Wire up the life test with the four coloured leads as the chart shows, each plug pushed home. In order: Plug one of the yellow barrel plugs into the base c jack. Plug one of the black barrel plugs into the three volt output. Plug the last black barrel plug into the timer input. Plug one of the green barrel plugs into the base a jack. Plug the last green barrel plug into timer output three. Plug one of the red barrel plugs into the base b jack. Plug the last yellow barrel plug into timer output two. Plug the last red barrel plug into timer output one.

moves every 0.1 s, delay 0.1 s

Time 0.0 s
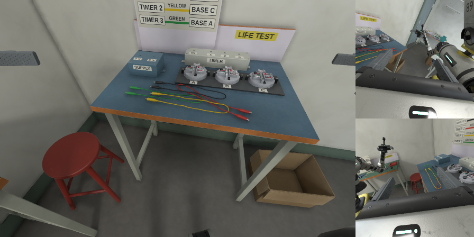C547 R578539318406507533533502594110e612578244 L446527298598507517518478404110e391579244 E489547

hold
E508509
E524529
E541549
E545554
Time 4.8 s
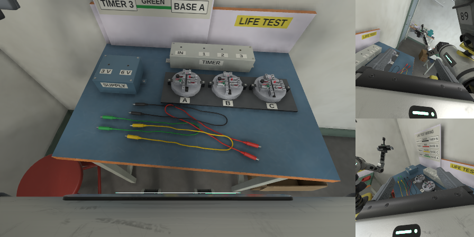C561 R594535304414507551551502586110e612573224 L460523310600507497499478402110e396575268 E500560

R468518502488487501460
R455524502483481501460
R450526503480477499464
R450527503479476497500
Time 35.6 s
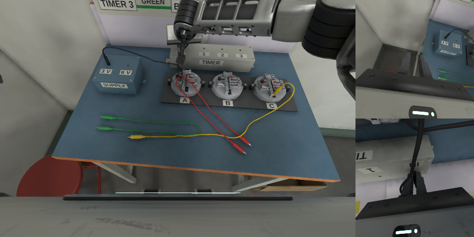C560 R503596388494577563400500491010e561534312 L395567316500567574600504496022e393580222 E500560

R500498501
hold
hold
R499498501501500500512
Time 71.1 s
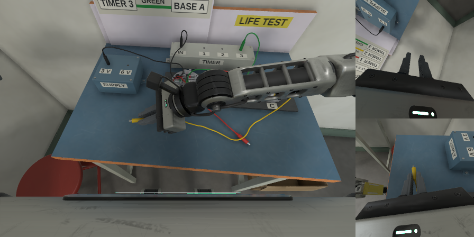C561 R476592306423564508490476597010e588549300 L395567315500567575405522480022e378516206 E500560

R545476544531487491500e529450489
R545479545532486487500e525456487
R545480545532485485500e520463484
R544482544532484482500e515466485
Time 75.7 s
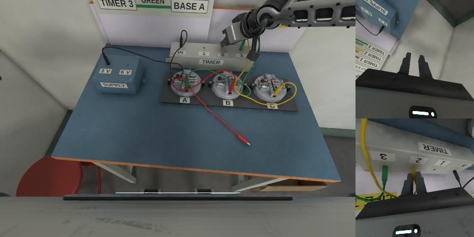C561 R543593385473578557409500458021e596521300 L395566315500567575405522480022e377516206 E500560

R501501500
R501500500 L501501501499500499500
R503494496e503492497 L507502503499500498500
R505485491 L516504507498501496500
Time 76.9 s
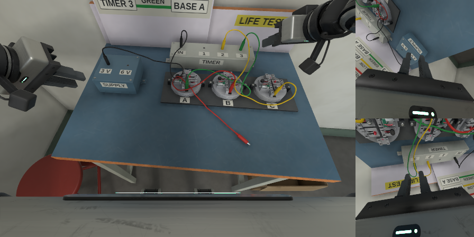C561 R568572353483573566402492484022e622517267 L441576321534581547419551472022e369527242 E500560

R546493451502516506500 L566510484477502486500
R546493452502516506500 L565511486474503487500
R546493452502515505500 L565512489472503489500
R545494454502513504500 L564511492472503491500
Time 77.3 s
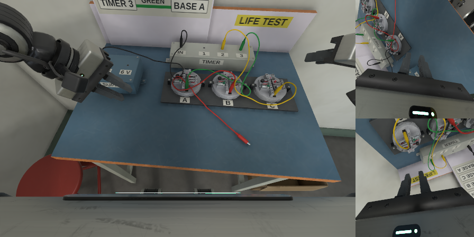C561 R588569331493569572402482508022e629532234 L470581314553584514429553454022e376535268 E500560

R538496461502509503500e478529443 L564511494472503494500
R528497471501506502500e481519458 L563512497472503497500
R518498483500504501500e488510477 L563512498474503499500
R509499491 L562513498476503501500
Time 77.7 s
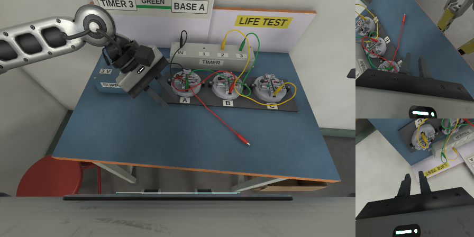C561 R603567316500567574404478520022e621544208 L499586312558578476429533437022e398545293 E500560

R504500497 L562513498479503502500
L561514498481502503500
L556516497485502504500
L549517496489502503500
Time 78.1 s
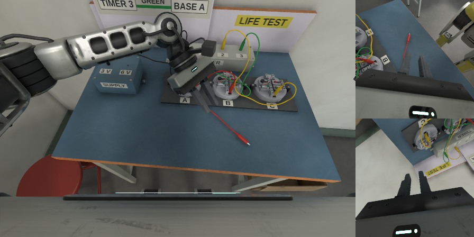C561 R604567315500567574405478520022e620545205 L526592311553567449426509434022e428553306 E500560

L534517496493501502500
L519517495497500501500
L507514497
L502508499
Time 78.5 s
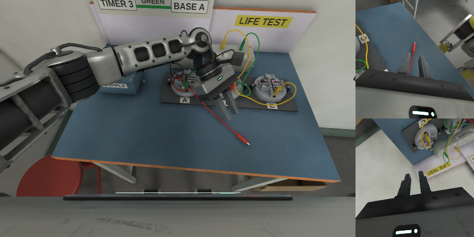C561 R604567315500567574405478520022e620545205 L539599308550563441424500435022e448557306 E500560

L501503500
L501501500500500500500
L500500500
hold
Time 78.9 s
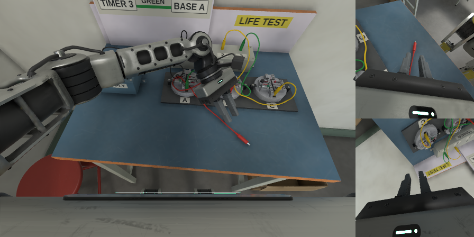C561 R604567315500567574405478520022e620545205 L540601308550564442424500434022e449558306 E500560

L500500499
L504503495
L510507490
L516513483
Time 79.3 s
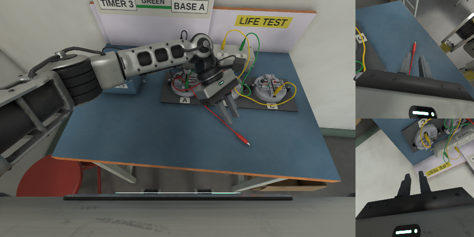C561 R605567315500567574405478520022e620545205 L541602306551564442425500434022e449558305 E500560

L519519479501500501500
L515521483
L508519492
L503514497
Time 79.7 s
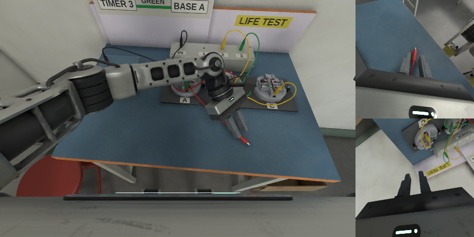C561 R604567315500567574405478520022e620545206 L548610299550564442424500435022e454562303 E500560

L501507499
hold
L500501500
L500501500500500500478
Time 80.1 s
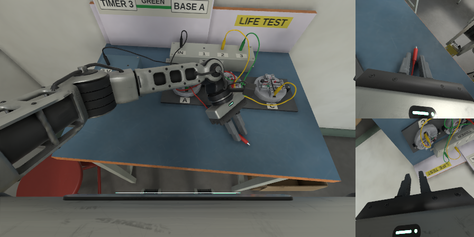C561 R604567315500567574405478520022e620545205 L548612298550564442424500435022e456564302 E500560

L500500500
hold
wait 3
L500492500
L500482501501500499500
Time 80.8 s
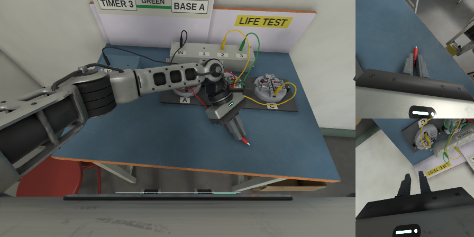C561 R605567315500567574405478520022e620545205 L548613298550564442424500435010e456564302 E500560

L499468503506500495500
L497457508511501490500e477480513
L491457524519503486500e471478512
L485464542525504483500
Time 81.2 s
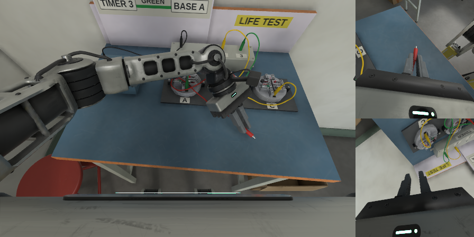C561 R604567315500567574405478520022e620545205 L548599300555565448425512435010e449558306 E500560

L482473550530505483500
L481479551534505486500
L482482549536506490500
L482484548537506494500
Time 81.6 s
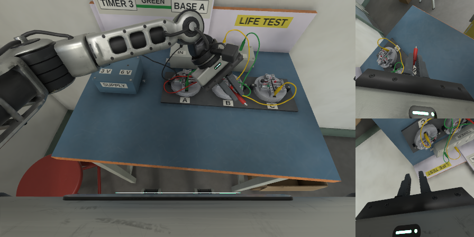C561 R605567315500567574405478520022e620545205 L540586321568568474429555457010e436551308 E500560

L483486546537506499500
L484487545536506503500
L485488545536507508500
L484489546535508512500
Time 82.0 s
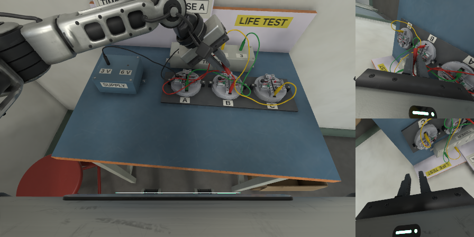C561 R605567315500567574405478520022e620545205 L533580341570571507428570501010e428545309 E500560

L485491548533508516500
L487493550531508519500
L487496555527509522500
L488502557523509524500
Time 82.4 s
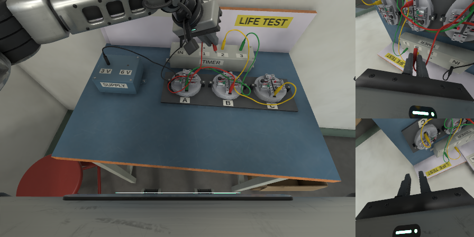C561 R605567315500567574405478520022e620545205 L526576363555574537418540542010e431535311 E500560

R500500500 L495512546517506520500
L502520532511504514500
L505521519505502507500
L505517510
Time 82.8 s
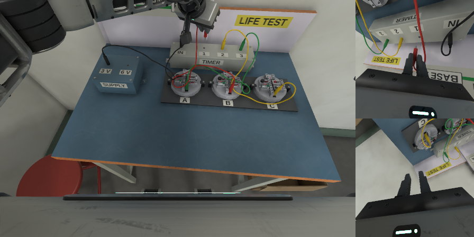C561 R604566315500567574405478520022e620545206 L524580383538577552418502557010e445532312 E500560

L503511504
L502506502
hold
hold
